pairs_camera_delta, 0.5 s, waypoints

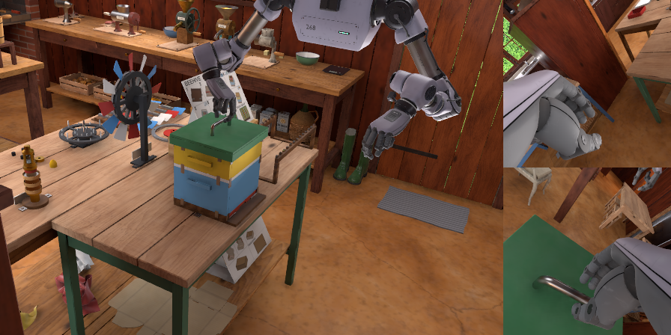R -105 -184 1681, -17 89 43, 81 37 -45, 30, tips 15 24 124, 22 69 125, 5 69 125, -11 40 66, -27 38 59. L 353 -43 1360, -17 90 41, 81 -11 57, 24, tips 15 -27 124, 22 -67 125, 5 -66 125, -11 -40 66, -27 -38 60. Base. Camera 962, 8 -89 -46

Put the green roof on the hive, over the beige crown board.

R: position x=+3 y=-31 z=-16 thumb thumb_x=+0 thumb_y=+0 thumb_z=+0 index index_x=+0 index_y=+0 index_z=+0 middle middle_x=+0 middle_y=+0 middle_z=+0 ring ring_x=+0 ring_y=+1 ring_z=-1 little little_x=+0 little_y=+0 little_z=+0 | L: position x=+0 y=+0 z=+0 grip=-1 thumb thumb_x=+0 thumb_y=+0 thumb_z=+0 index index_x=+0 index_y=+0 index_z=+0 middle middle_x=+0 middle_y=+0 middle_z=+0 ring ring_x=+0 ring_y=+0 ring_z=+0 little little_x=+0 little_y=+0 little_z=+0 | base forward=+0 left=+0 turn_left=+0.0
